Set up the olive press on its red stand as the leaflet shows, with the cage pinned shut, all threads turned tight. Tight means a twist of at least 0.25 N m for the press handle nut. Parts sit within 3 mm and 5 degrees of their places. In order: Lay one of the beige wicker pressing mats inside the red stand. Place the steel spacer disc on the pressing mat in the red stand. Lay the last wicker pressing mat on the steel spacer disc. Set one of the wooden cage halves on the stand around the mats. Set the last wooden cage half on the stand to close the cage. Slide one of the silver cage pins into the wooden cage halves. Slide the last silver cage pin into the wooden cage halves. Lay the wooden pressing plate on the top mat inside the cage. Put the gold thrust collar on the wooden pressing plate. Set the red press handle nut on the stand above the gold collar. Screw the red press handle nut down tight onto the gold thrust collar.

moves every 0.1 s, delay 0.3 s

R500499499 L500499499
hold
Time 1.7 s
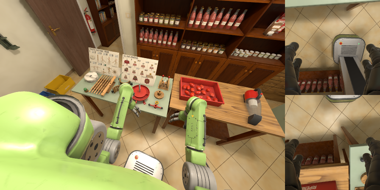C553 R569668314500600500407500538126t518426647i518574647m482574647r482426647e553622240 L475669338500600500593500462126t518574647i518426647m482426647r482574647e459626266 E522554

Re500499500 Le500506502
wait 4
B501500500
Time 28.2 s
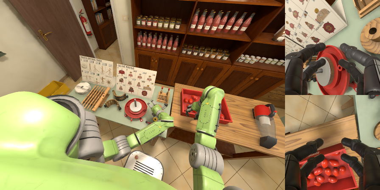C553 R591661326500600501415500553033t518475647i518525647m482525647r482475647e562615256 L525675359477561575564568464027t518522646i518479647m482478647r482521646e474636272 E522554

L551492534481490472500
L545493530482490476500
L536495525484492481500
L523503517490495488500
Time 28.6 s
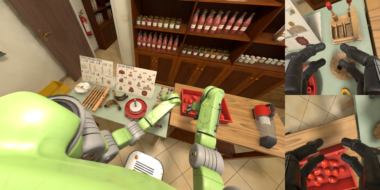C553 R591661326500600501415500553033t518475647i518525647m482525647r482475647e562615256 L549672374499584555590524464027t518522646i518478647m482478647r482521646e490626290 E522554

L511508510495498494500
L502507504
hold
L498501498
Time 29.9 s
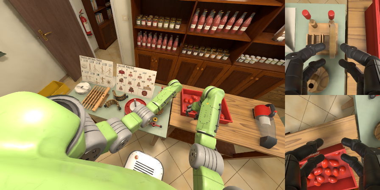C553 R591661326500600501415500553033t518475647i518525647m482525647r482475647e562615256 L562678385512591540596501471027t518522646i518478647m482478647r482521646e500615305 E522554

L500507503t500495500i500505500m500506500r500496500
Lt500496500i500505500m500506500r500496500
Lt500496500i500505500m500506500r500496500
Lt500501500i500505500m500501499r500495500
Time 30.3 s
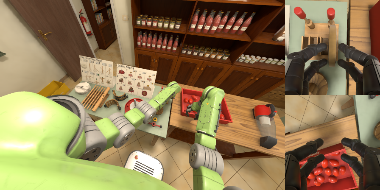C553 R591661326500600501415500553033t518475647i518525647m482525647r482475647e562615255 L562686388512591540596500471018t518517646i518483647m482483647r482518646e502613308 E522554

Lt500497499i500505499m500506498r500496499
Lt500490496i500513494m500515493r500487494
Lt500483493i500521490m500524489r500479490
Lt500483492i500523488m500525487r500477488
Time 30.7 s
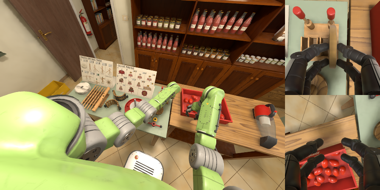C553 R591661326500600501415500553033t518475647i518525647m482525647r482475647e562615255 L562686388512591540596500471013t518516647i518486647m482486647r482515647e502613308 E522554

Lm500523488
hold
Lm500522489
hold
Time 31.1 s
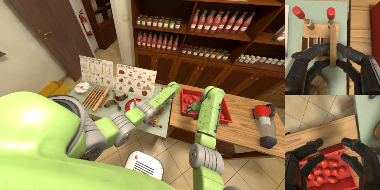C553 R591661326500600501415500553033t518475647i518525647m482525647r482475647e562615255 L562686388512591540596500471008t519512646i518489646m482489646r482513645e502613308 E522554

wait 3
L498487499
L498474498
L497464498501500501500
L492459495503501503500
L478464486509505509500
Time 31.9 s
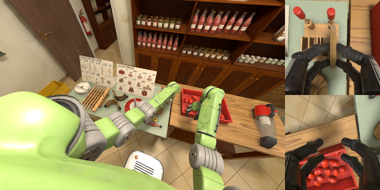C553 R591661326500600500415500553033t518475647i518525647m482525647r482475647e561615255 L562683388513591540596500471007t519512646i518489646m482489646r482513645e501613307 E522554

L461473477517508517500
L449479470522509523500
L443480467523509528500
L441482467522508531500
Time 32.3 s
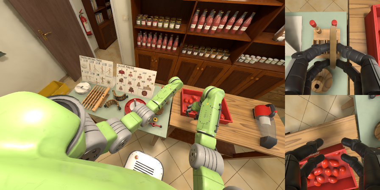C553 R591661326500600500415500553033t518475647i518525647m482525647r482475647e561615255 L555667384507587549593512466007t519512646i518489646m482489646r482513645e494620296 E522554

L441483468521506532500
L441484468520504534500
L441484468519502535500
L441484467518500536500
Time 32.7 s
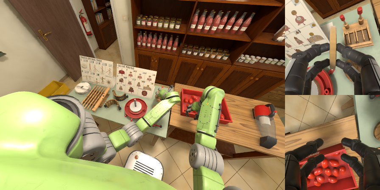C553 R591660326500600501415500553033t518475647i518525647m482525647r482475647e562615256 L531658372484564575574558466007t519512646i518489646m482489646r482513645e478632277 E522554

L442486468517498536500
R499499499 L448499472514496532500
L458512477512495526500
L473518485508496517500
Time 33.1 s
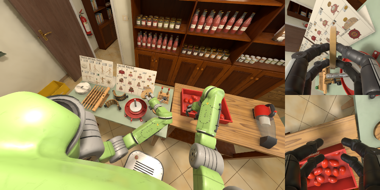C553 R591661326500600500415500553033t518475647i518525647m482525647r482475647e562615256 L505650358463528589533593484007t519512646i518489646m482489646r482513645e459636263 E522554

L487517492504498509500
L495510497
L499504499
hold
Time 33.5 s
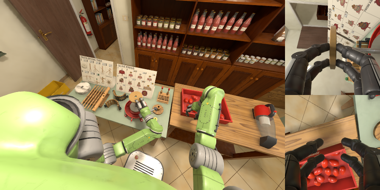C553 R591660326500600501415500553033t518475647i518525647m482525647r482475647e562615256 L490654350454502589502600499007t519512646i518489646m482489646r482513645e452638259 E522554

L499500498
hold
hold
hold
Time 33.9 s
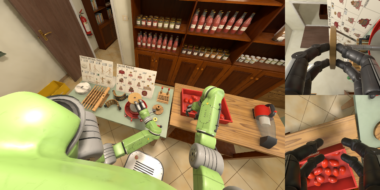C553 R591661326500600501415500553033t518475647i518525647m482525647r482475647e562615256 L489656350453500588500600500007t519512646i518489646m482489646r482513645e452638259 E522554

hold
hold
L500500499
hold
L500499499
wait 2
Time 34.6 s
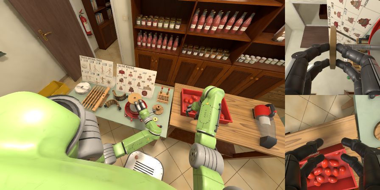C553 R591661326500600501415500553033t518475647i518525647m482525647r482475647e562615256 L489656350453500588500600500007t519512646i518489646m482489646r482513645e452638259 E522554

L500505501501500502500
L500510502503500503500
L500510501
L499509500
L499510499499500500500
L499512499
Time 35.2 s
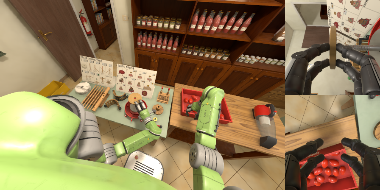C553 R591661326500600501415500553033t518475647i518525647m482525647r482475647e562615256 L489659350453497588498600502007t519512646i518489646m482489646r482513645e454639260 E522554

L500518499497500498500
L499525499494500497500i500522488m500521490r500479490
L499527499493500496500
L499525500493500496500
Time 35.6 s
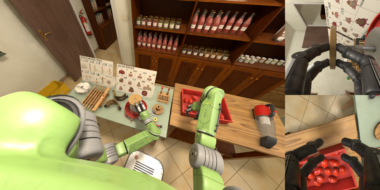C553 R591661326500600501415500553033t518475647i518525647m482525647r482475647e562615256 L489665350453498588498600501007t519512646i518489646m482489646r482513645e455640261 E522554

L499521500492500496500
L499516500492500496500
L499513500492500496500
L499510500493500496500
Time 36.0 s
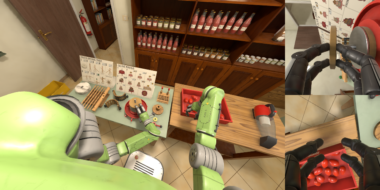C553 R591661326500600501415500553033t518475647i518525647m482525647r482475647e562615256 L489676351453510588503600491007t519512646i518489646m482489646r482513645e456641261 E522554

L499506500
hold
L499501500
hold
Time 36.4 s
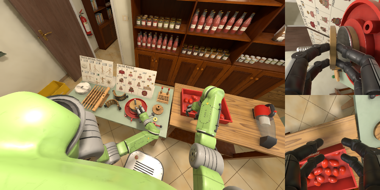C553 R591661326500600501415500553033t518475647i518525647m482525647r482475647e562615256 L489682351454521586509598481007t519512646i518489645m482489646r482513645e456640261 E522554

L499500500
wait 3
Lt500487494i500519491m500518492r500482492
Lt500494498i500508497m500508497r500492497
Lt500501500i500499500m500500501r500501500
Lm500499500
Lt500501500i500499500m500499500r500502500
Lt500501499i500499499m500498499
Lt500502500i500498500r500503500
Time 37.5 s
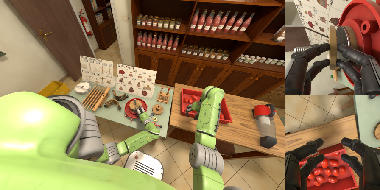C553 R591661326500600501415500553033t518475647i518525647m482525647r482475647e562615257 L489682351454522586509598480012t519515646i518487646m482487647r482514646e456640262 E522554

Lt500501500i500498500
L499500500t500501500m500499500r500504500
Lt500500499r500504500
hold
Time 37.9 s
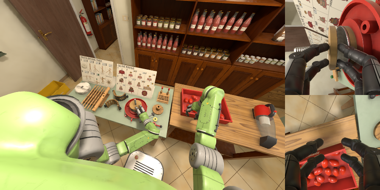C553 R591661326500600501415500553033t518475647i518525647m482525647r482475647e562615256 L489682351454522586509598480015t519517646i518485646m482485646r482515645e456640261 E522554

Lt500499500r500505501
L499499499
L502498494r500505501
L506497488r500505501
L509492483r500501501
L510486482500500500500t500500499r500498500
